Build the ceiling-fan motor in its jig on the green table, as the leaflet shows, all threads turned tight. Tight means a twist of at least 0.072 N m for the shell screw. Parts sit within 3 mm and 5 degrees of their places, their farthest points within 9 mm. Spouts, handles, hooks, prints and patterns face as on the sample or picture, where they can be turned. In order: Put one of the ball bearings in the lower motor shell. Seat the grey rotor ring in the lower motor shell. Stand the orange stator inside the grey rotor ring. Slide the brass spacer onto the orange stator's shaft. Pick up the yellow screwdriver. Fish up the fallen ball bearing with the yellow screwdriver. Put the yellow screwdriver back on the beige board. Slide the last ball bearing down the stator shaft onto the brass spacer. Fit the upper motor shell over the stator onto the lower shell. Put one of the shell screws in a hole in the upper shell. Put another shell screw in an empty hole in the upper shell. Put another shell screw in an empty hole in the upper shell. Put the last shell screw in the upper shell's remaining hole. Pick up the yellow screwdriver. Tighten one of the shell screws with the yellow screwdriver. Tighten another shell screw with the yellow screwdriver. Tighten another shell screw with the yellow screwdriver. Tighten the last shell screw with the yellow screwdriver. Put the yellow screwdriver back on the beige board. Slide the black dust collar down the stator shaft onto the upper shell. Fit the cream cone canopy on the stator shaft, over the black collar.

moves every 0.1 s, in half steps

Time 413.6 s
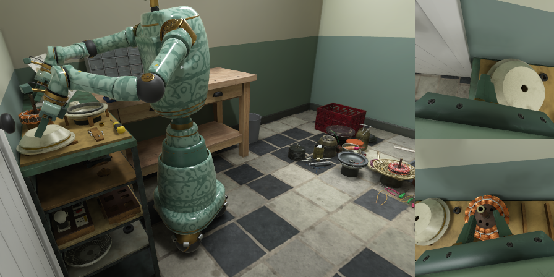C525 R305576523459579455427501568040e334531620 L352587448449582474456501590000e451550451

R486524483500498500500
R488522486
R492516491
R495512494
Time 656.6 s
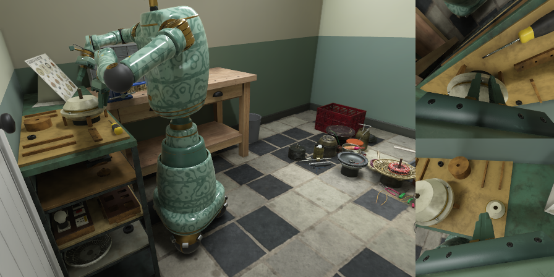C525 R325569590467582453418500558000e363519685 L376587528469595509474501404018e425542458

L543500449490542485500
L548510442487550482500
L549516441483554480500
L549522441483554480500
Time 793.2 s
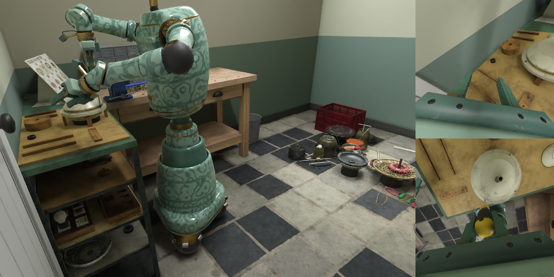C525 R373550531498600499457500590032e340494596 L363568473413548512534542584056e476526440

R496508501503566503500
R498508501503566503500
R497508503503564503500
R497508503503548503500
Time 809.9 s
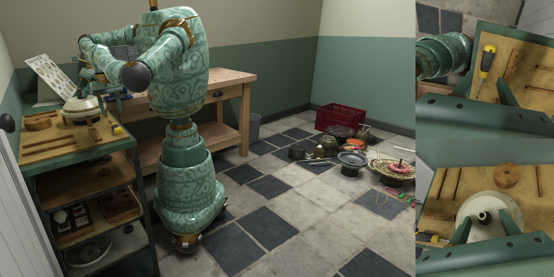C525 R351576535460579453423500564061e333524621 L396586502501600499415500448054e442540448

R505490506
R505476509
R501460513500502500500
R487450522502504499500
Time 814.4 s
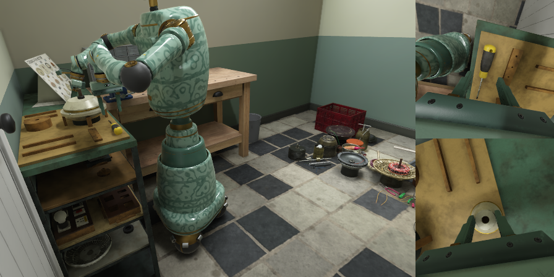C525 R311597586469593481449500586045e345526665 L396586502501600499415500448054e442540448

hold
hold
hold
R502488496
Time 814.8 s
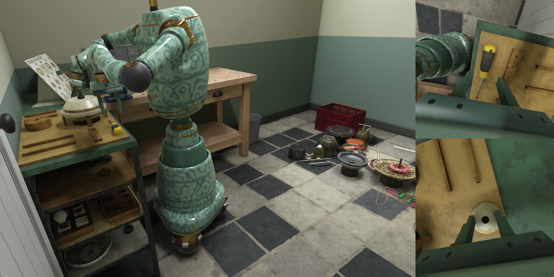C525 R311597586469593481449500586044e345526665 L396586502501600499415500448054e442540448

R508472491
R517452480500498500500e493480492
R525434468500496500500e488472486
R533426455500494500500
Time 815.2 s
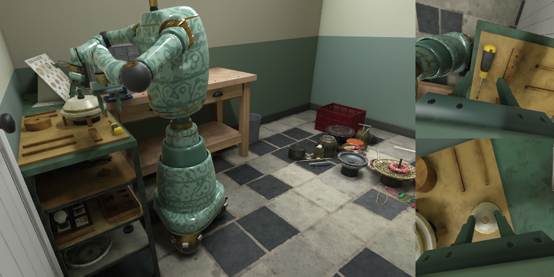C525 R315586581469593480447500585044e344522663 L396586502501600499415500448054e442540448

R540426446500494500500
R545426439500494500500
R550430435500492500500
R551434431502492499500
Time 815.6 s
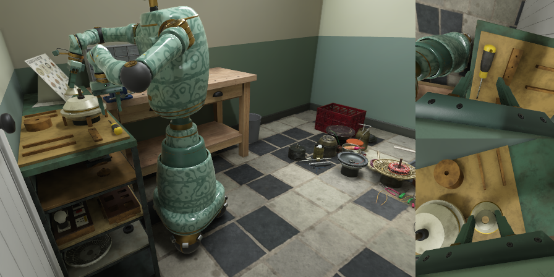C525 R325570568470593479443500582044e339516654 L396586502501600499415500448054e442540448

R551438431500492500500
R553442427500492500500
R555446426499494498500
R556452424499494498500
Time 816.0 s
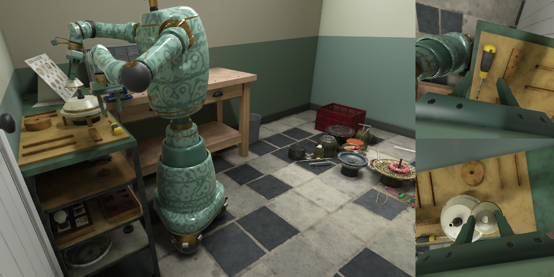C525 R336558552471593478439500579044e334507637 L396586502501600499415500448054e442540448

R559460425500492500500e497452412
R554478428500494500500
R548496437500494500500
R536516453
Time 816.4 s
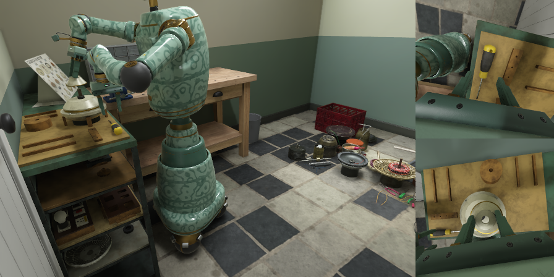C525 R347555538472593478435499576044e334499619 L396586502501600499415500448054e442540448

R522530470
R512536487
R505534496
R503524500
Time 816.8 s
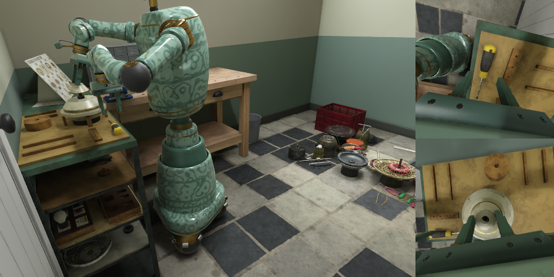C525 R350563535472593477435499576044e334504613 L396586502501600499415500448054e442540448

R501514502
R501506502
hold
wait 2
R502502499
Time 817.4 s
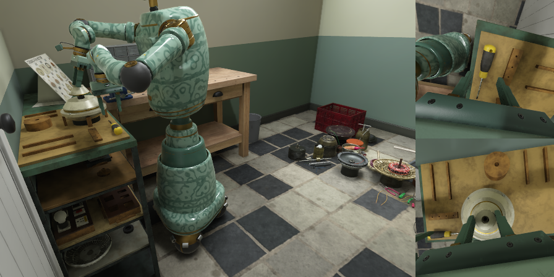C525 R350564535472593477435499576044e334505613 L396586502501600499415500448054e442540448

R502506499
R502508499
R501510502
R501512502
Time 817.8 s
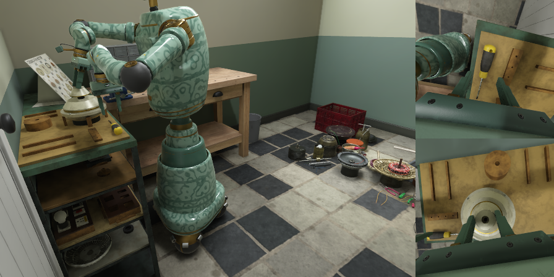C525 R350566534472593477435499576044e334506612 L396586502501600499415500448054e442540448

R501514502
R500518500
R500520500
R500518500
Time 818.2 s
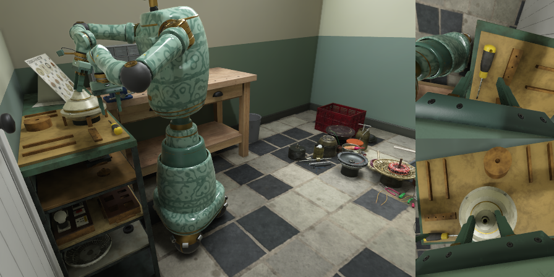C525 R350569534472593477435499576044e333509612 L396586502501600499415500448054e442540448

R500512500
hold
R498510501500500500500
hold
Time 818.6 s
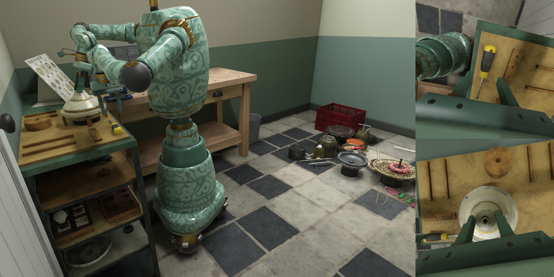C525 R350570534472593476435500576044e333509612 L396586502501600499415500448054e442540448

hold
R500506500
R500500500
hold
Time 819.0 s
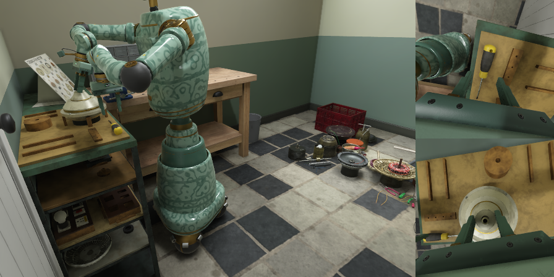C525 R350570534472593476435500576044e333509612 L396586502501600499415500448054e442540448

hold
hold
R500500500500500500521 L501496492
R500498500 L500494479
R503494500 L498490462
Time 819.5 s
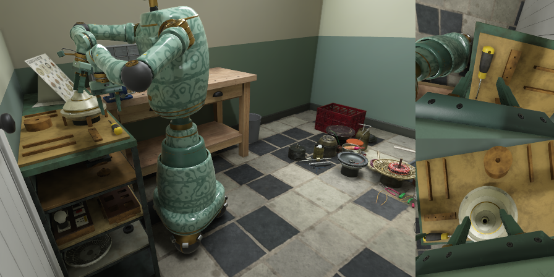C525 R350570535472593476435500576065e333509612 L396586501501600499415500448054e443540447

R505486503 L498484449
R506474510 L500482442
R505464517498502501500 L500482439
R492462531497504505500 L498482438
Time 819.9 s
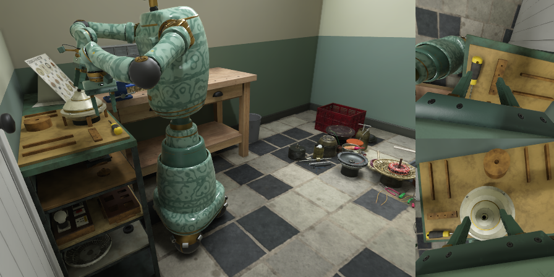C525 R351565536472593476435500576065e333506614 L395582488501600499415501448054e451536444

R477466544495506507500 L498482440
R462472560494510508500 L498484443
R450476570492512512500 L498484446
R447480570492512512500 L500486457
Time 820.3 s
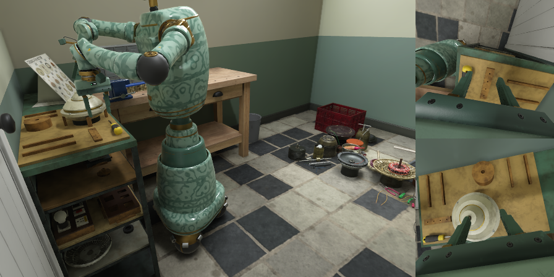C525 R343559548464589473440500580065e334503629 L395579475501600499415501448054e458533442

R452482563494512511500 L500490473
R464488547495508510500 L499496487
R477492531498506507500
R489496515
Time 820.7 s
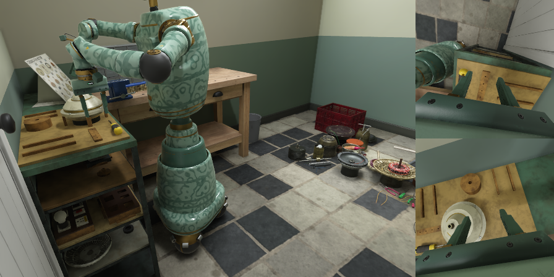C525 R335556559456586472446499584065e336504643 L395578471501600499415501448054e459532441

hold
R500500500500500500500
hold
hold
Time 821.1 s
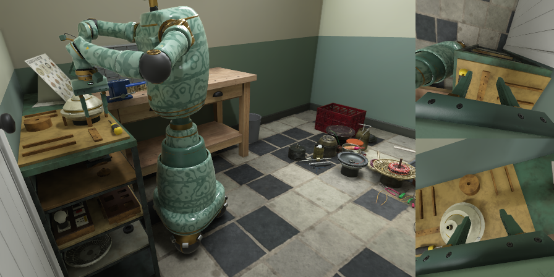C525 R334556559456585473446499584065e336504644 L395578471501600499415501448054e459532441

hold
hold
hold
hold
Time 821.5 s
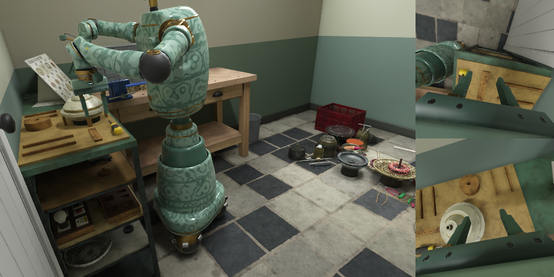C525 R334556559456585473446499584065e336504644 L395578471501600499415501448054e459532441

done
